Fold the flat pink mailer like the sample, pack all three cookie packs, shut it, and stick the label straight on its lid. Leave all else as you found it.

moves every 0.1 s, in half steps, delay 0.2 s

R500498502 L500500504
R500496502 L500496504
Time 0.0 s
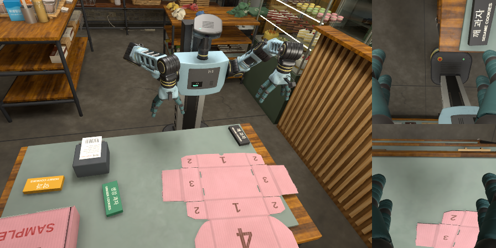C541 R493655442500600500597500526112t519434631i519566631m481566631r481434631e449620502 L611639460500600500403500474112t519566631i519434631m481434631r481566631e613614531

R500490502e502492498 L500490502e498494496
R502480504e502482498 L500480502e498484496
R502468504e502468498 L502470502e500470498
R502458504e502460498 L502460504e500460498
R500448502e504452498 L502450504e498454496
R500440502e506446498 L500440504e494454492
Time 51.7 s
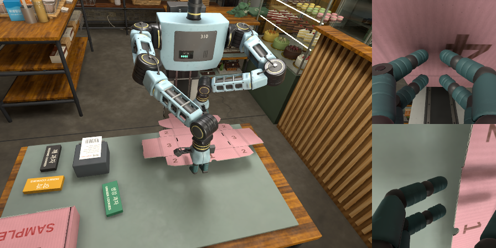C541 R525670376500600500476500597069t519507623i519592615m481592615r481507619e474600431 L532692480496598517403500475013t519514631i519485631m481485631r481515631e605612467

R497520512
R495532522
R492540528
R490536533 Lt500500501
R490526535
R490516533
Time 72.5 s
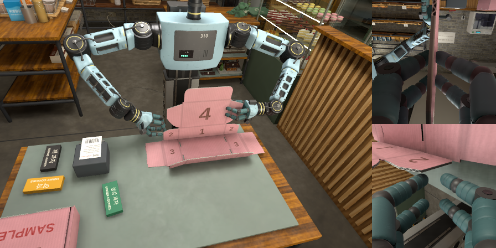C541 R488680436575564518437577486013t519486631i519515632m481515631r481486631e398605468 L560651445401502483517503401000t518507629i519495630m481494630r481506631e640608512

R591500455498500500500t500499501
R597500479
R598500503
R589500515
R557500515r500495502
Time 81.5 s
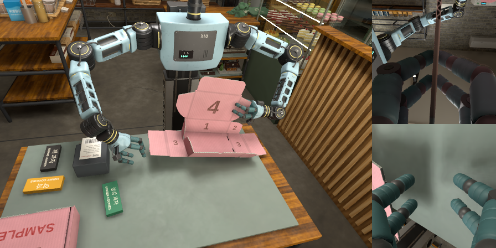C541 R466677395556582513420557481045t519470631i519531631m481530631r481469631e408603453 L569648448404478483517501401000t518508629i519496630m481494631r481506631e640612514

R516514505
R526516507 L500500502
R530512510 L498502502500500500500
R532504510 L492504504500500496500
R532496510 L486504503499500490500t500476484i500535471r500458464
R530488510 L480506503499500486500
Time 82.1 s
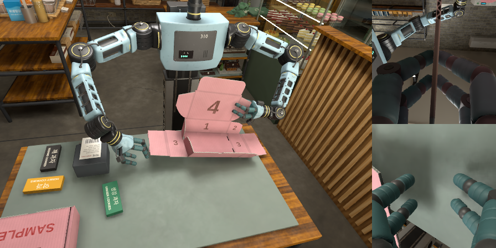C541 R469679395556582513420557482045t519470631i519531631m481530631r481469631e409604452 L569648448404478483517501401000t518508629i519496630m481494631r481506631e640612514

R528486510 L476506501499498484500
R528484510 L472508500499498482500
R526482507t500498500 L472510498501500480500
R526478507e504488494 L472512496501500480500
R526476507 L476514497501500480500
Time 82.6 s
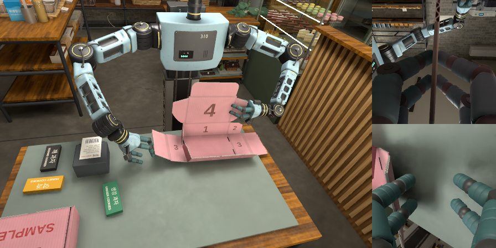C541 R475677397556582513420557482044t519471631i519531631m481530631r481469631e409604452 L565650448402489483518498402000t518507628i519495630m481494631r481506631e640610515

R530472510t500498500 L480512497501500482500
R535472512 L486512497501500486500
R535474510 L486512497t501477485i500536469r500459464
R530480506
R518488501t500499501 L486512493502498494500
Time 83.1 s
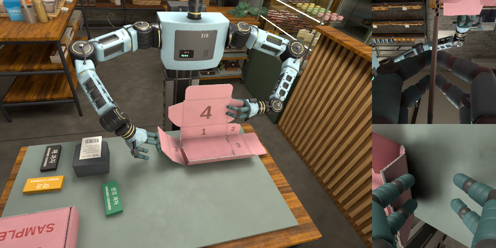C541 R482672399556582513420557481045t519469631i519531631m481530631r481469631e410602451 L561652448401501483517497401000t518507628i519495630m481494631r481506631e641608515

hold
hold
hold
hold
Rt500500499
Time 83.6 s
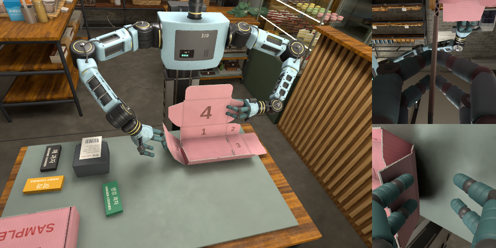C541 R486669400556582513420557481046t519468632i519531631m481530631r481469631e411601450 L561652448402502483517497402000t518507628i519495630m481494630r481506631e641608515

hold
R494504498
R492504496t500501500
Rt500500501
hold
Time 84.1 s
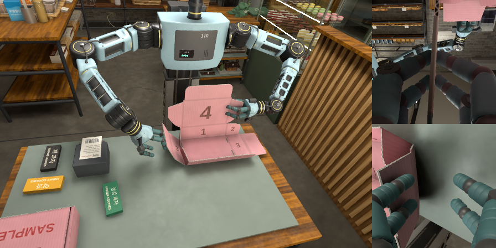C541 R486669400556582513420557481045t519469631i519531631m481530631r481469631e411601450 L561652448402502483517497402000t518507628i519495630m481494630r481506631e641608515

hold
hold
R510498499t500489499i500510500m500510500r500490500 L490514495
R526494499t500484499i500512500m500513500r500488500 L492514496
R548490501t500483499r500489500 L494514492
R562486501t500488499 L499514490
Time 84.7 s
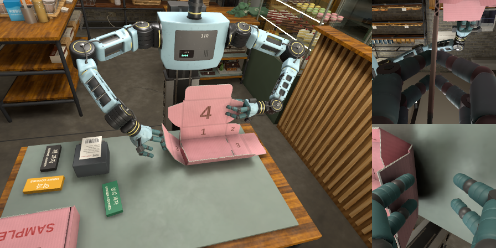C541 R486669399556582513420557481048t519468632i519532631m481532631r481468631e411601450 L561652448402502483517497402000t518507628i519495630m481494631r481506631e641608515

R566490502500498496500 L499514490
R560496501499492490500 L500514492500500494500
R546504499499484480500t500499500 L500516494
R530512494498476472500t500501500
R521516489498472468500t500502500
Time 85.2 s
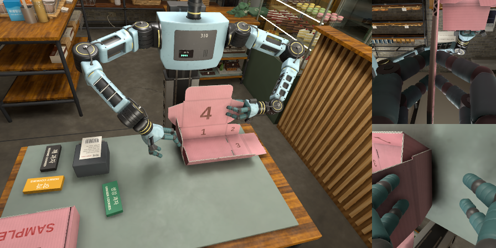C541 R498667400557581514422559480075t519451630i519542631m481543631r481458631e416601445 L561652447401502483517497402000t519507628i519495630m481494630r481506631e640608514

R515518489498470466500t500502500
R515518489498470466500t500503500
R517520489496470464500e539540484
R517520487496470464500t500503501e549540481
R517518487496470464500
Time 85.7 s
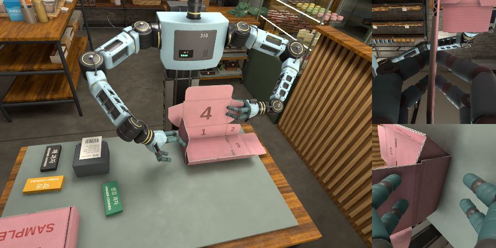C541 R503669399570567526442574466072t519454630i519542631m481543631r481457631e421609442 L561652447401502483517497401000t519507628i519495630m481494630r481506631e640608514

R519518487496470466500 L500516496
R519520489496472466500t500501500
R519518489494474468500
R521518491494480472500
R526514497493486482500
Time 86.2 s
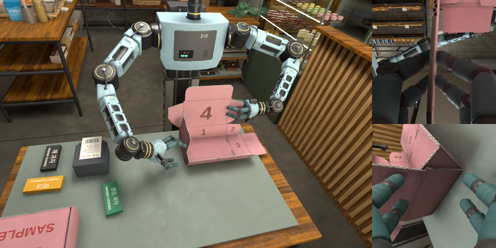C541 R507673396578548541472584454070t518457631i519542631m481543631r481457631e434618438 L561652446401502483517497401000t519507628i519495630m481494630r481506631e640609514

R532508502495492490500
R536504506498496496500
R534500508500496498500
R525492511502496500500
R513486513504494500500
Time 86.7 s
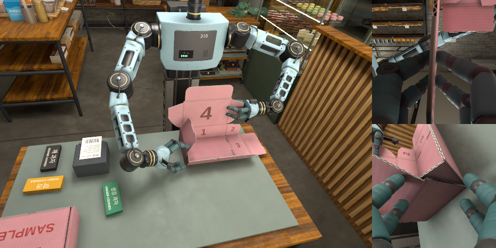C541 R512675396579538547490585448069t518458631i519542631m481543631r481457631e447623436 L561652446401502483517497401000t519507628i519495630m481494630r481506631e640609514

R505484514
R501484518500498504500t501500501
R501486518
R501490518
R499494512498500504500t500499500i500496501
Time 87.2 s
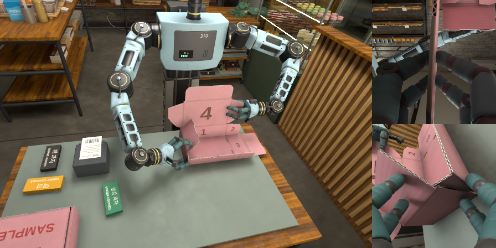C541 R515672399578537550492586450072t519458631i519546631m481543631r481457631e446623436 L561652446401502483517497401000t519507628i519495630m481494630r481506631e640609514

Ri500494501
hold
Ri500492500
Ri500492500
Rt499503500i500494500m500495500r500505500
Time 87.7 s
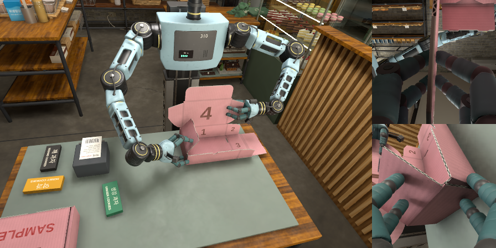C541 R515671401578539549490585448073t519457631i519547631m481543631r481457631e440621437 L561652446401502483517497401000t519507628i519495630m481494630r481506631e641609514

R502500502500500502500t499506500i500491501m500491500r500510500
R504498502498502504500m500491500
R504496504496504506500t500507499i500489500m500492499r500508499 L500514496502500494500
R504494506493504510500t500508499i500488499m500492499r500508499 L500514494
R506490508489506513500t500509499i500486499m500491499r500508499
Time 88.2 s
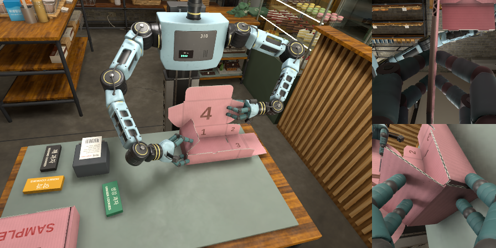C541 R515671401578539549490585448068t518460631i519544631m481537631r481464631e440621437 L561652446401502483517497401000t519507628i519495630m481494630r481506631e641609514

R508490508487508519500t500510500i500484499m500489499r500510499 L500514496502500494500
R511490511485510525500t500509500i500484499m500489499r500508499
R515492511482514533500i500488499m500492499r500504500
R519494511482514537500t500495500i500498500m500503500r500492501e478448495
R522496509484514541500t500491500i500500499m500506500r500489501
